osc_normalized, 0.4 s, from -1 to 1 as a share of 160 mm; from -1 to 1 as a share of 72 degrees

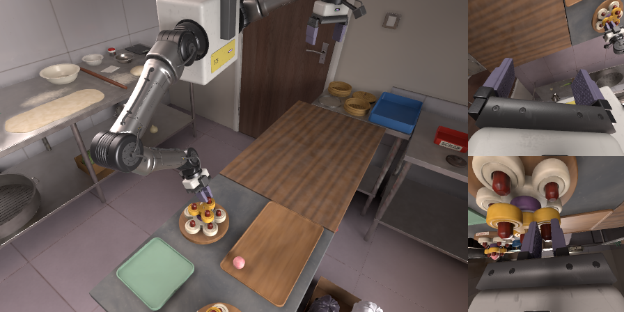R 178 -338 913, 49 -9 -87, 18 98 0, 19. L 449 -8 1462, 0 -2 -100, -68 -74 2, 94. Base. Camera 563 -977 1740, -30 71 -64, 91 41 3

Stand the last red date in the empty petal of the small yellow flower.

[0.001, 0.001, -0.004, 0.000, 0.000, 0.000, 0.41, 0.000, 0.000, 0.000, 0.000, 0.000, 0.000, -1.00, 0.000, 0.000, 0.000]
